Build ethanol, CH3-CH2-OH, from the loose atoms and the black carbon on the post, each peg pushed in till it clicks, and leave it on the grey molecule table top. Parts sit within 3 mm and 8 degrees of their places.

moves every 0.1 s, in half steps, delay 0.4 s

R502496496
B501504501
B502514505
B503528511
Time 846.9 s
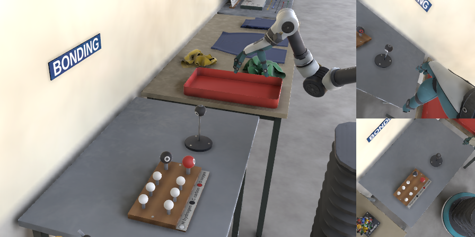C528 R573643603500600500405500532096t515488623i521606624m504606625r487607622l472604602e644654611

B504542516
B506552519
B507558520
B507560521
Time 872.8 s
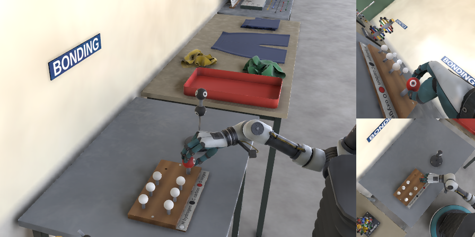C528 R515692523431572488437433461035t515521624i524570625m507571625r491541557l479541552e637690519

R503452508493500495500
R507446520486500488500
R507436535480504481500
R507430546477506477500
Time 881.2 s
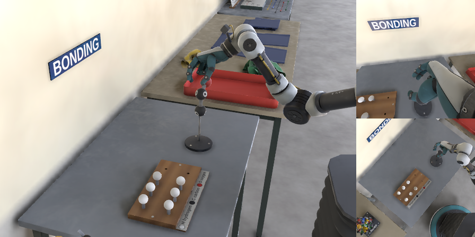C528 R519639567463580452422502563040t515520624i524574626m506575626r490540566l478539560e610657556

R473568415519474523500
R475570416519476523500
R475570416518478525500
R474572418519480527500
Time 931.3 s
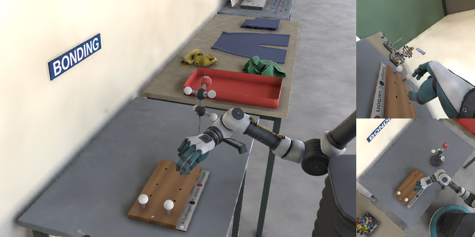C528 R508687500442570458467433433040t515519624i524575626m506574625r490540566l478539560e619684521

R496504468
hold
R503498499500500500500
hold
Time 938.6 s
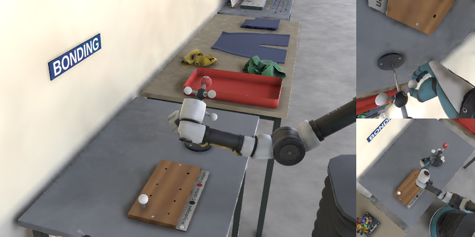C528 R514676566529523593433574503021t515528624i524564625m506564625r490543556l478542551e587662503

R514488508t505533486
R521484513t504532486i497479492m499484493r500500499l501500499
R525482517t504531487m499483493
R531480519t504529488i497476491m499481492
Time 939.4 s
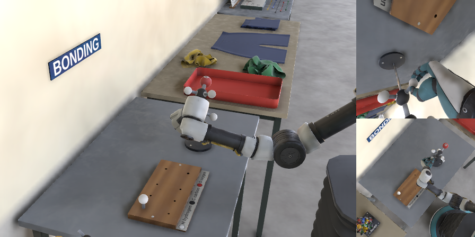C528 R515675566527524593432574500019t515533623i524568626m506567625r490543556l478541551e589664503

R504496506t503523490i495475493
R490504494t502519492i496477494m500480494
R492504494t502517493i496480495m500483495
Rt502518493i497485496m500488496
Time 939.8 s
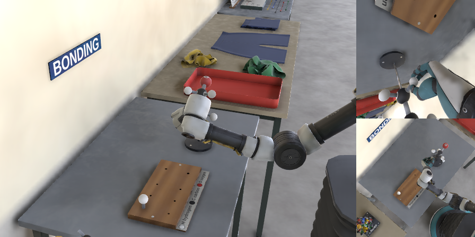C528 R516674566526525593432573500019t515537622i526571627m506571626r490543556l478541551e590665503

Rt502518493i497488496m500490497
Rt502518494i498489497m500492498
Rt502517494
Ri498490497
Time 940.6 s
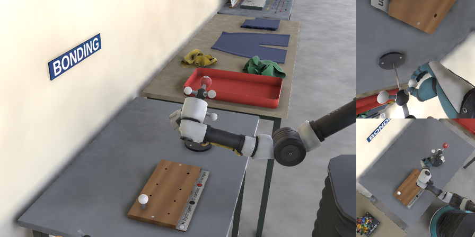C528 R515676566529523593433574503020t515530624i525566626m506566626r490543556l478541551e588662503

hold
R496496494t501519494i499492498m500494498
hold
R497496492
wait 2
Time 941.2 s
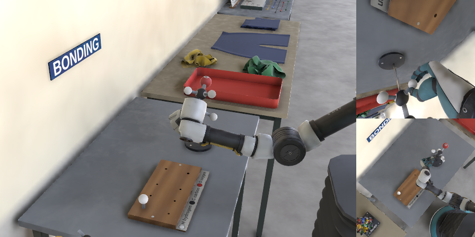C528 R515676566529523593433574503021t515529624i524565626m506565625r490543556l478541551e587662503

R498496495t501510497i499496499m500497499
R500494496t500501500i500501500m500499500
Rt500498500i500502500m500502500
Rt500496500i500504500m500504500
Rt500491500i500510500m500510500r500499502l500499501
Ri499508500m500508500r500497503l500498505
Rt500495500i499504500r500498506
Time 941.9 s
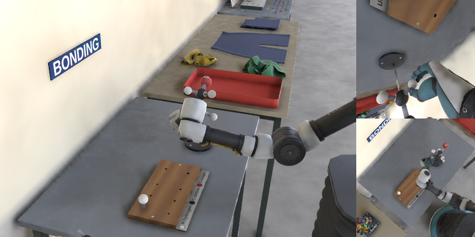C528 R514676566529523593433574503023t516528625i525566626m506565626r490543556l478541551e587662503

Rr500499504
R504496500i499499499l501500502
R506496500r500500502
Rl500500502
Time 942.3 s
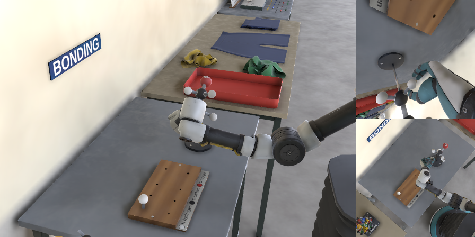C528 R514675565529523593433574503040t515519625i525575626m506574626r490541558l478540554e587662503

Rr500500502l500500502
Rr500500502
Rr500500502l500500502
R498494488r500500502
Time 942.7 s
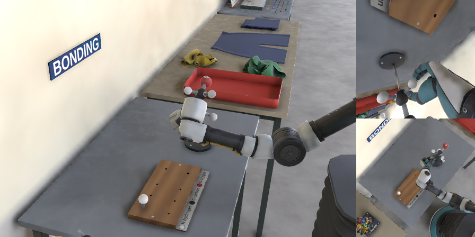C528 R515675566529523593433574503040t515519624i523574625m506575625r490540562l479539557e588662503

R489488465497500501500
R478482439494498504500l501500500
R468476422485498509500
R464478416475498513500
R466482421470494516500
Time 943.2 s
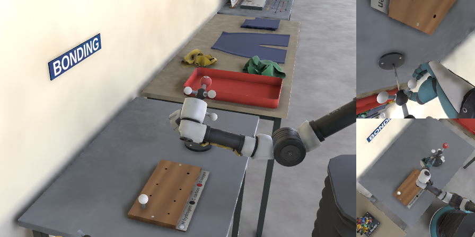C528 R514675564529523593433574503040t515519624i523574625m506575625r490540566l478539559e588662502

R470494431467492517500
R474502442467492517500
R478508450467492517500
R482512454467490517500
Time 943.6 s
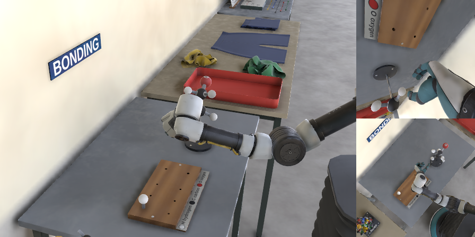C528 R507672548525537589427568491040t515519624i523574625m506575625r490540566l479539559e584657495

R484514456469488517500
R483514458469488517500
R484514461469486517500
R486516462471486518500
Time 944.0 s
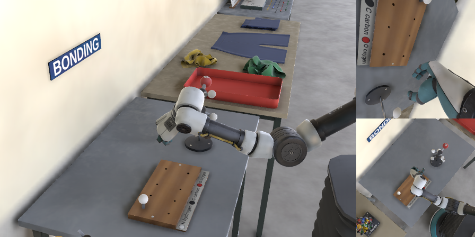C528 R501674535513561578421555471040t515519624i523574625m506575625r490540566l479539559e583655491

R488516462471484518500
R488512462473484517500
R488510460473482519500
R490510461473482519500
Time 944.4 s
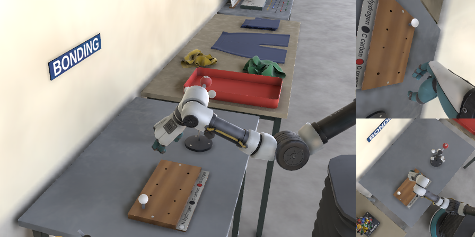C528 R496680525495580560419533451040t515519624i523574625m506575625r490540566l479539559e586659491

R493508460474482520500
R494506458474482520500
R494504456474482520500
R495504455474482522500
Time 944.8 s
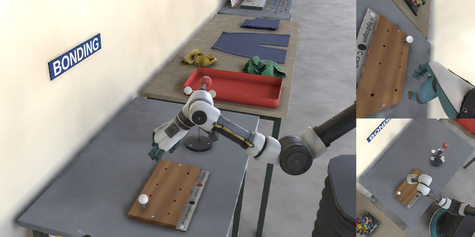C528 R492683516477588541424510436040t515519624i523574625m506575625r490540566l479539559e590664493

R497504455476482522500
R498502454476482520500
R498500452474482520500
R497500449474482522500
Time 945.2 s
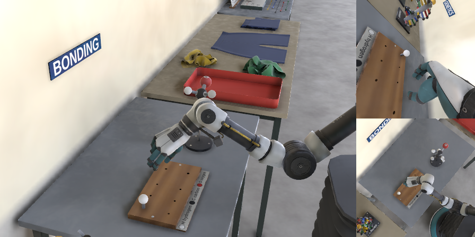C528 R490685506460590519434486427040t515519624i523574625m506575625r490540566l479539559e594669494

R497502449474484522500
R496506448473484519500
R491510449473486517500
R486516455478492512500
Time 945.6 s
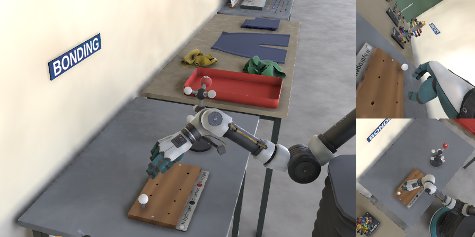C528 R489685496447585499446465424040t515519624i523574625m506575625r490540566l479539559e598673495

R487516469484496506500
R494506482
hold
R503498497499500502500
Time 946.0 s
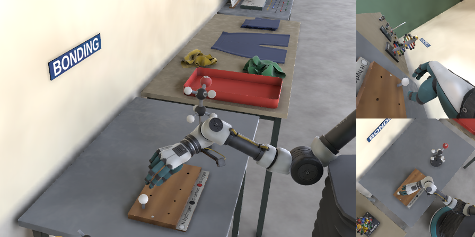C528 R487687485437575477459444428040t515519624i523574625m506575625r490540566l479539559e601675497

R503498499
hold
R497498497
R492506492502498501500
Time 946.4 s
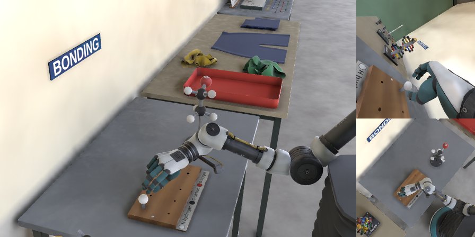C528 R485689482436572473462440430040t515519624i523574625m506575625r490540566l479539559e601675497

R489512491
R486514492
R488510493
R490510494
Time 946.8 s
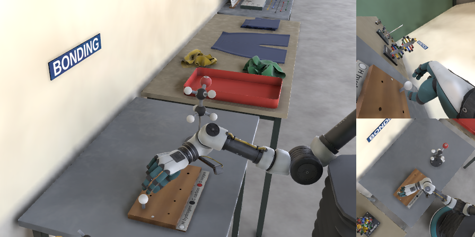C528 R485690482436572473462439430040t515519624i523574625m506575625r490540566l479539559e601675497

R490508492t500505500i500496500m500495500
R492506492
R496504494t499505500i500496500m500495500
R499500497t499504500i500496500m500494500
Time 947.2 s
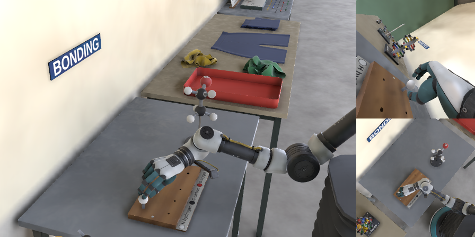C528 R482694480436572473462440430040t515519624i523574625m506575625r490540566l479539559e598673498

R501498498t500504500i500496500m500495500
Rt500504500i500496500m500494500
Rt500505500i500496500m500499500
Rt500499500i500498500
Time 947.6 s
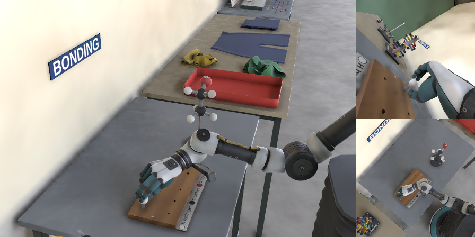C528 R480695479436572473462440430030t515524624i523570625m506569626r490540566l479539559e596672498

Rt501505498m500496498
Rt501511497i500497499m500493497r500500497l500500498
hold
Ri499496499m500494498r500500497l501500497
Rr500500497
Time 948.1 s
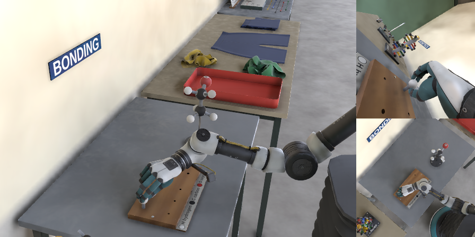C528 R480695479436572473462440430024t515526625i524566625m506566626r490540566l479539559e596672498

Rl501500498
Rr500500497l500500498
hold
R500498496r499500497l500500498
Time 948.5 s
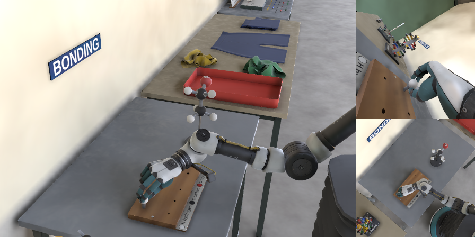C528 R480695479436572473462440430022t515528624i524566625m506565625r490540563l479539557e596672498

hold
Rr500501498l500501498
hold
R501496498
R501490498r499501499l500501499
R501482498
